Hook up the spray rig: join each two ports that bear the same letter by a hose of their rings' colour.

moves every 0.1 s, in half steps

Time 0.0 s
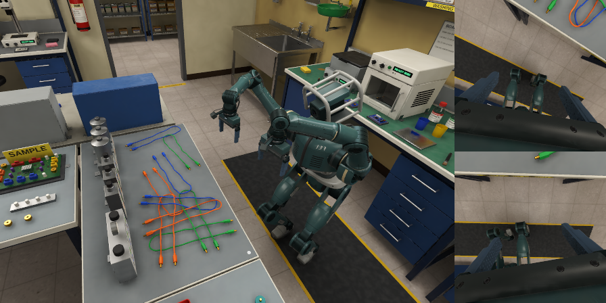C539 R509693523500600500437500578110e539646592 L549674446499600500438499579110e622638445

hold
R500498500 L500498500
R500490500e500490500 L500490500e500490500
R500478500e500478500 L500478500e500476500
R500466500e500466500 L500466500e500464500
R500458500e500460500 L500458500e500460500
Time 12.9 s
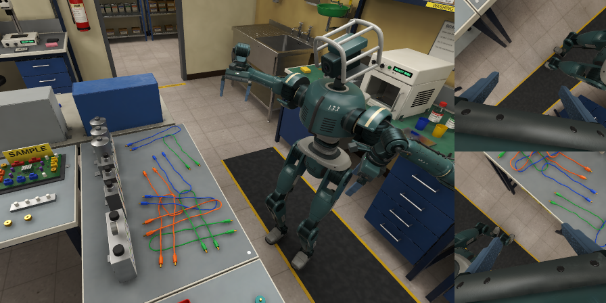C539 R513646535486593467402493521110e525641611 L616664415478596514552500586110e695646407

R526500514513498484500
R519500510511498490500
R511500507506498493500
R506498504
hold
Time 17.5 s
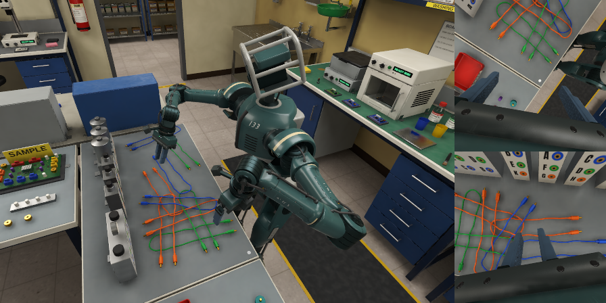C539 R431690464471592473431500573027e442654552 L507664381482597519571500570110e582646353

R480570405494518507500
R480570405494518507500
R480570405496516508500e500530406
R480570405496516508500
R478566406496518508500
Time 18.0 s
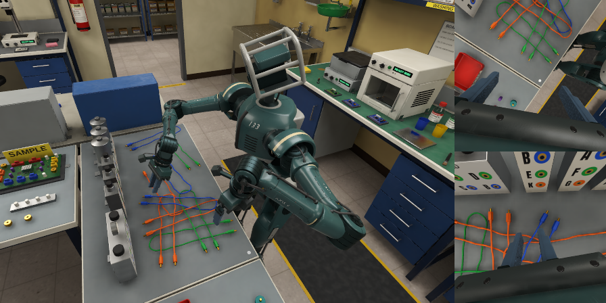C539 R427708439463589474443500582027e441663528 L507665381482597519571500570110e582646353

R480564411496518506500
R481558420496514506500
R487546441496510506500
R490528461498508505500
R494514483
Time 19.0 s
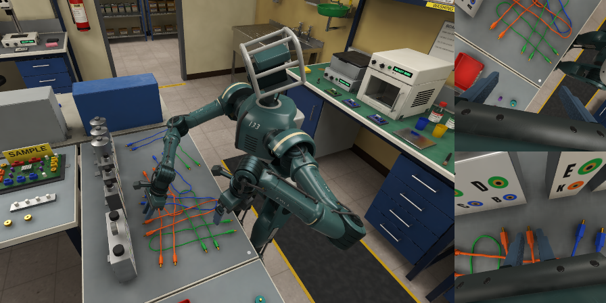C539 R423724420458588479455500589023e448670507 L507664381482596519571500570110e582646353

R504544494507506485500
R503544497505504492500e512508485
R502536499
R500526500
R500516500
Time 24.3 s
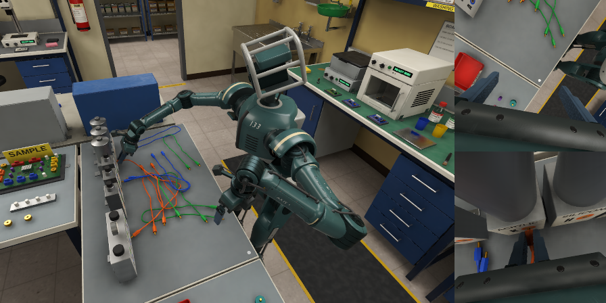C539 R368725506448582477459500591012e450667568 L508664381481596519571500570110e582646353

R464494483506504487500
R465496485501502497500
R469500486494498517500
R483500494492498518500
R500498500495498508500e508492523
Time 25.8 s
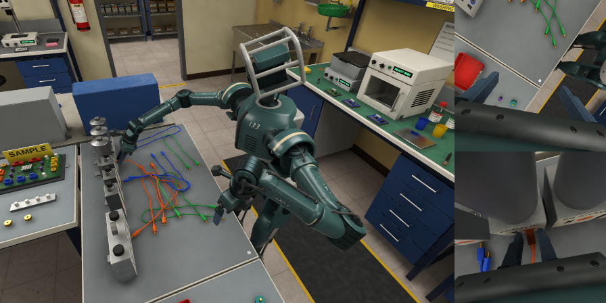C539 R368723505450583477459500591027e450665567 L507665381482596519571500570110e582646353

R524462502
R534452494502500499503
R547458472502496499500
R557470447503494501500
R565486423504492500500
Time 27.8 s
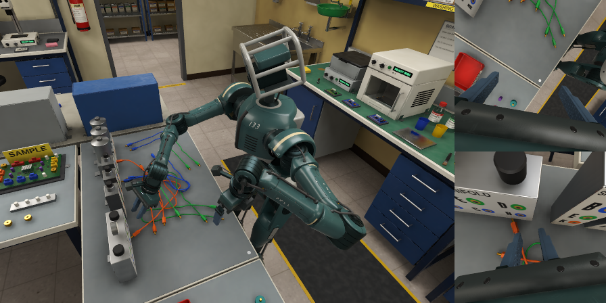C539 R415717414454585475433485573030e448665504 L507664381482597519571500570110e582646353

R498528430503494501500
R496520455
R494512479
hold
hold
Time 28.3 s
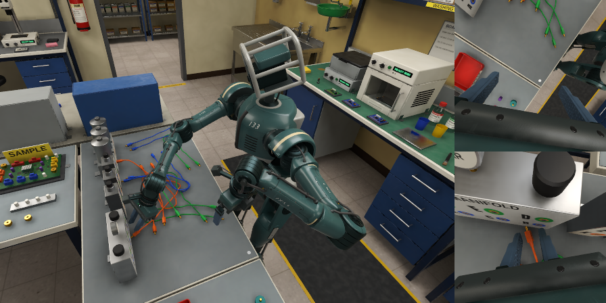C539 R415720405454585475432484572030e455667492 L507664381482596519571500570110e582646353

hold
R500518500504490505493
R502536499507480508500
R502548499507480508500
R500548500504488505500
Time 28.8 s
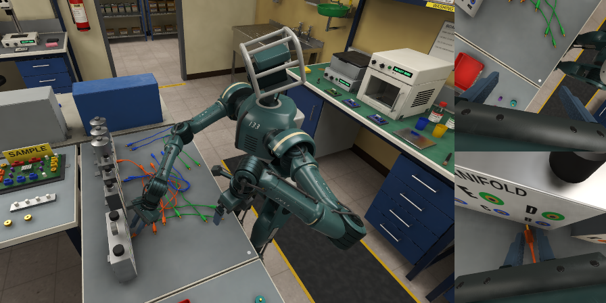C539 R415728405453584473425478563023e455670492 L507664381482596519571500570110e582646353

R499540498
R500530500
R500516500
hold
R501510502502500499500
R501510502502500499477
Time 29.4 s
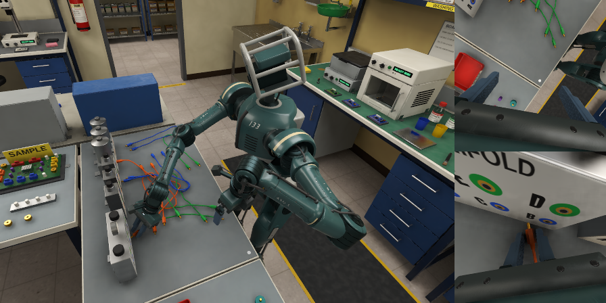C539 R415732405453584473425478562023e457672492 L507664381482596519571500570110e582646353

hold
hold
hold
hold
hold
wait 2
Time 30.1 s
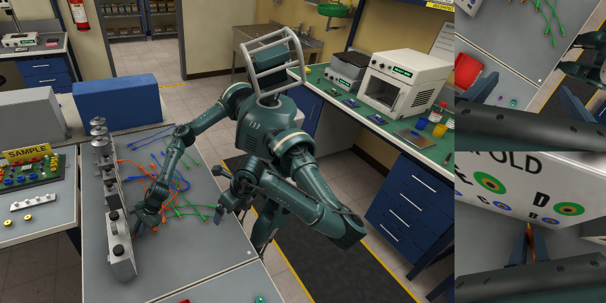C539 R416732404453584472424478562013e457672491 L507664381482596519571500570110e582646353

R497492503500500500500
R499474503e488482507
R502448506497502499500e478470516
R503432520497508497500
R504422541496514495500
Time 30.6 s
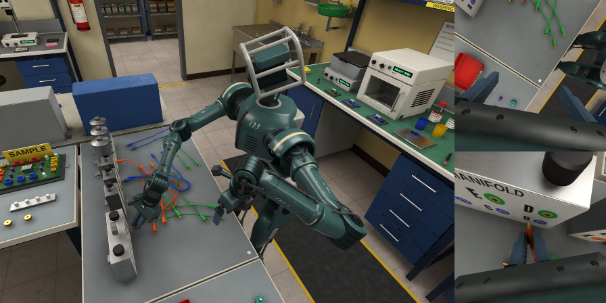C539 R416721407453584472426480565013e453668495 L507664381482596519571500570110e582646353

R504420558493520492500
R505428571492526490500
R504446580490530491500
R501484583490532491500e476500573
R496522582488532490500e484518572
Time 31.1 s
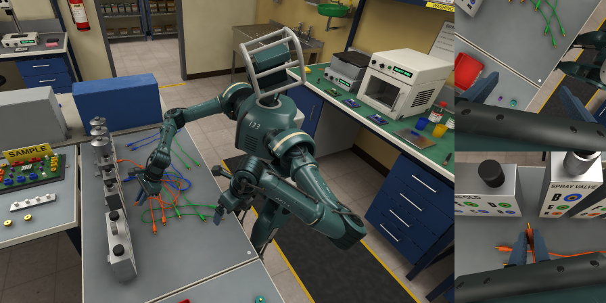C539 R417709427453585477443491582013e444664513 L507665381482596519571500570110e582646353

R491554574488530492500e494534564
R484566561489526493500e500538553
R478562540492520496500
R473548520495512498500
R475530503
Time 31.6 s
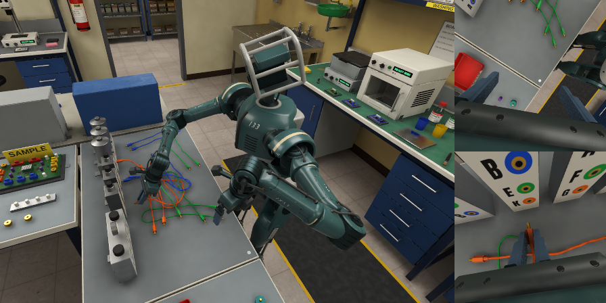C539 R411723438453586479459500591013e444672524 L507664381482596519571500570110e582646353

R482516496
R492504495500500500500
hold
R500500500
hold
R496500501
R481496501497502510500
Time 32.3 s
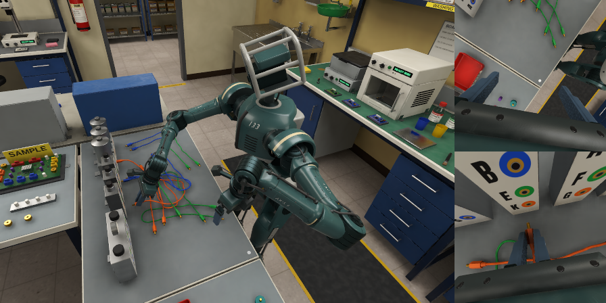C539 R409724437453586479459500591013e444673523 L507664381482596519571500570110e582646353

R467492502494504517500
R468494499494502513500
R475498494
R479500491
R481498490
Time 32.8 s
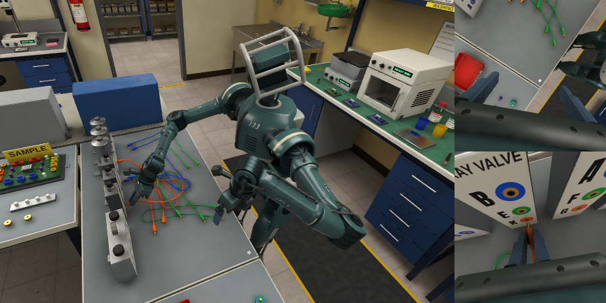C539 R402723436446581477460500592013e445673523 L507664381482596519571500570110e582646353

R479498491
R478500491499500503500
R473502491496500508500
R468502488496498512500
R461498487500502500500
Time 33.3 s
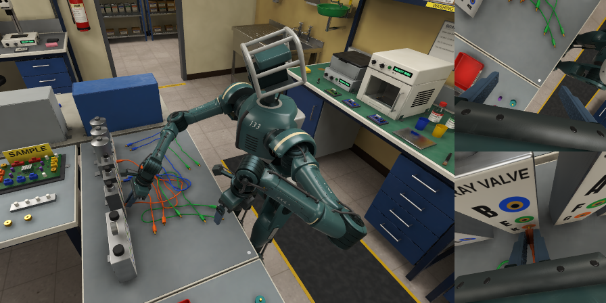C539 R400723435445580476460500592013e445673521 L508664382481596519571500570110e582646353

R456496484504506488500
R461500487499504498500e500486477
R469502490492498518500
R483502495
R499500503495500510500
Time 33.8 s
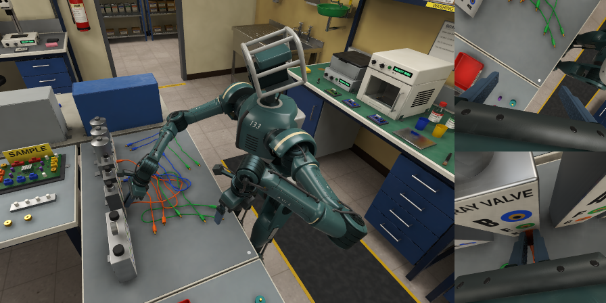C539 R398723434447582477461500592012e445671519 L508664381481596519571500570110e582646353

R501500504497500503500
hold
R501500502
hold
R501500502501500502515
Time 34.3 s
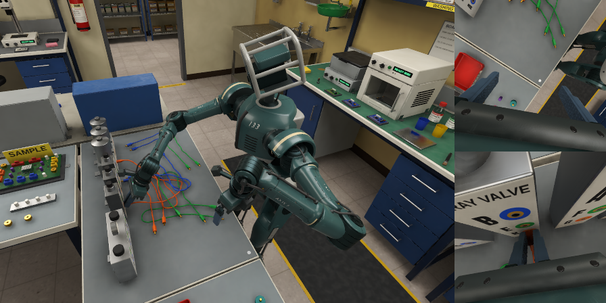C539 R398723434446581476461501592012e445672520 L507665381482596519571500570110e582646353

R500500500
R497500499500500500500
hold
R500498500
R505488502
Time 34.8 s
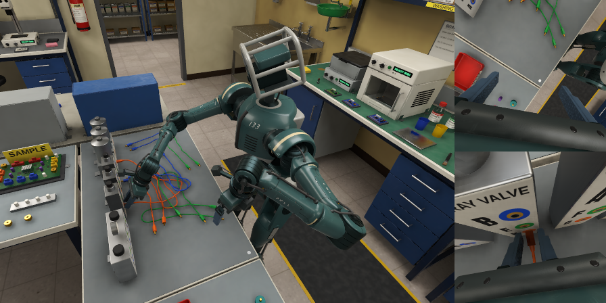C539 R398723434446581476460501592027e445672520 L507664381482596519571500570110e582646353

R512474504
R525458506500494500500
R534450507501486497500
R546460502501468497500e489478538
R554478495501452497500e491480544
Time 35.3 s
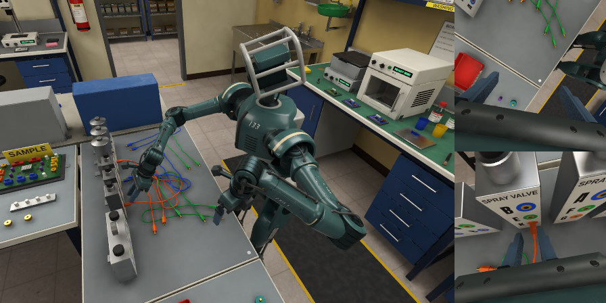C539 R405713436450581470450501587027e443668526 L507665381482596519571500570110e582646353

R560494491503438497500e494490543
R564500487503430497500e498496535
R566504488503428497500e499496532
R566504488503428497500
R567504490505426496500
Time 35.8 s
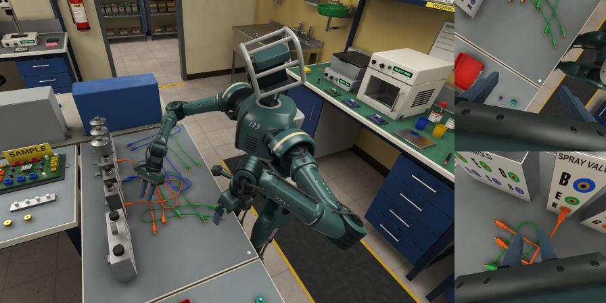C539 R422713433476583450409500542027e442666535 L507664381482596519571500570110e582646353

R565502491504426499500
R566502493504426499500
R566504495504428499500
R566508495504428500500
R567516497504426500500
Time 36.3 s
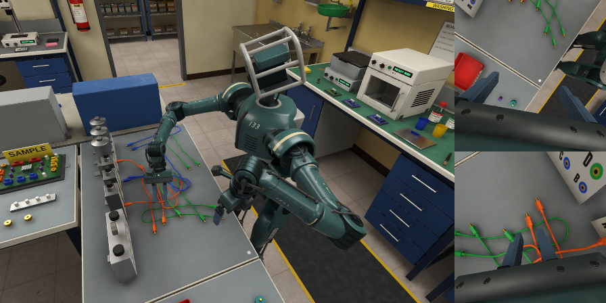C539 R439713431511585449402500478027e442666534 L507664381482596519571500570110e582646353

R563526498504428500500
R558532500503434501500
R545528501501450502500
R530520500501466502500
R513510500
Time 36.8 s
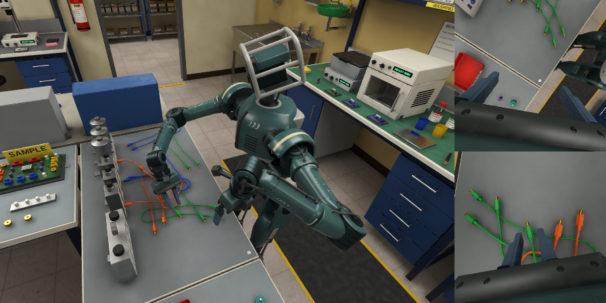C539 R452720431533586462425500433027e444671526 L507664381482596519571500570110e582646353

R504502500500494500500e499494496
hold
hold
R501520497506504504492
R503538497510506509500
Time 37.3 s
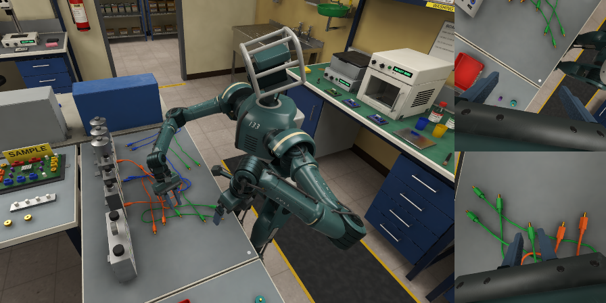C539 R453722431533587464427500432024e443670525 L507664381482596519571500570110e582646353

R507550495510506509500
R506552498509506507500
R502544499506504504500
R502530499
R500516500
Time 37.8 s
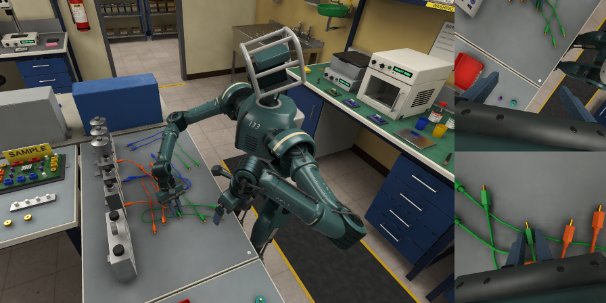C539 R454732430527591468424500435019e445673521 L507664381482596519571500570110e582646353

R501514502502500499481
R501514502502500499500
R501514502
hold
hold
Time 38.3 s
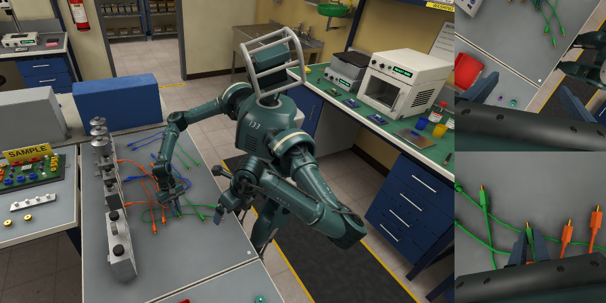C539 R454732430526591467424499435014e445673522 L507664381482596519571500570110e582646353

hold
R501494502502500499500
R498474501502502499500
R491446499500510500500e488470509
R485430501497522499500e485460516
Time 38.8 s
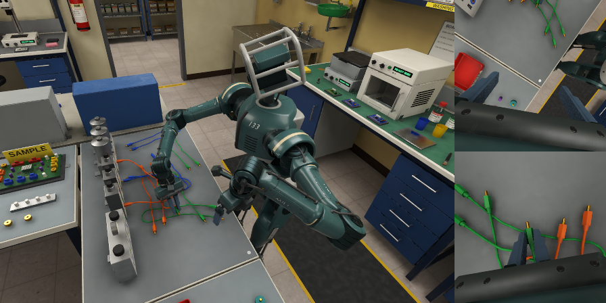C539 R452725430524591466421499439014e444670522 L507665381482596519571500570110e582646353

R474426503497538499500
R462428506497552499500
R453434507497562499500
R452440509495568498500
R450450510496570500500
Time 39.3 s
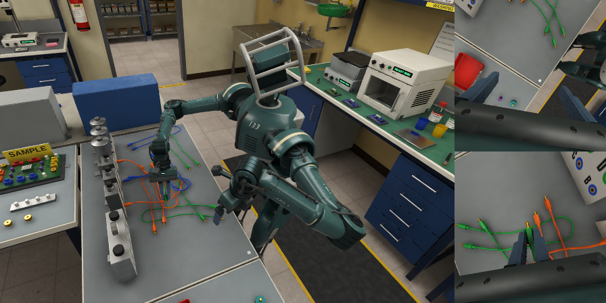C539 R442708432505589455401499486014e441661530 L507664381482596519571500570110e582646353

R449460512496570500500
R449474512496570500500
R449488512496570501500e498488507
R450496514496570501500e499490496
R450500514496570501500e499494492
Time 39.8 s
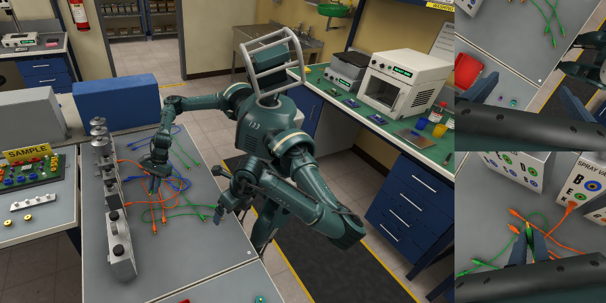C539 R429703435477588458412499547014e440657533 L507665381482596519571500570110e582646353

R451510518497570503500
R451518518497570503500
R451530516497566503500
R452540514497560503500
R455542506499544503500
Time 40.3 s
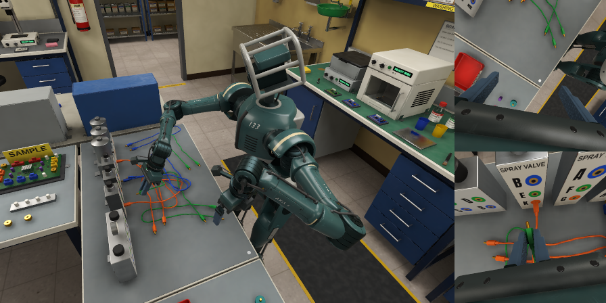C539 R416710439455586476452500588014e441661528 L507664381482596519571500570110e582646353

R460536500499528503500
R466524495499514503500
R478516493
R490508495
hold
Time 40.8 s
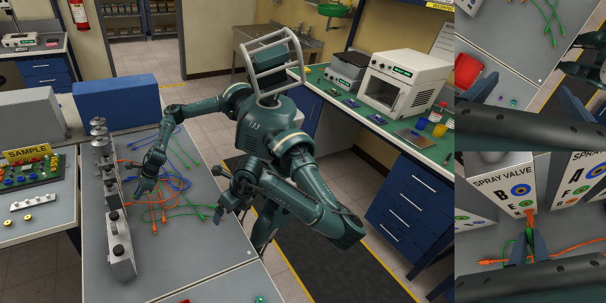C539 R409715438452585480461500592014e442664524 L507664381482596519571500570110e582646353

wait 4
R502498499
Re498490501
hold
hold
hold
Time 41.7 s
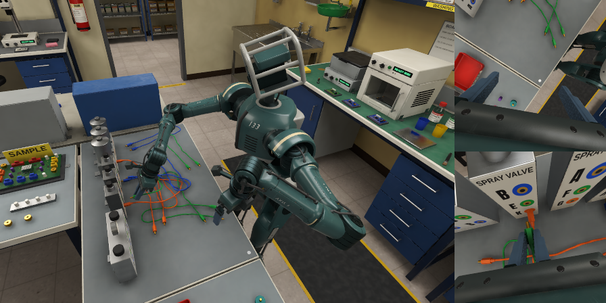C539 R410714438452585479460500592014e442663524 L507664381482596519571500570110e582646353

R481500501501500502500
R464498500499500503500
R464498496499500503500
R474498493
R479498491
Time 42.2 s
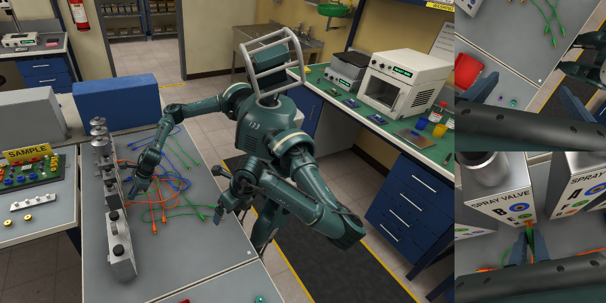C539 R403714437451585479461500592014e442663522 L507664381482596519571500570110e582646353

R480498492
R479500491
R476502492499500503500
R466504489496498508500
R466506489495498510500
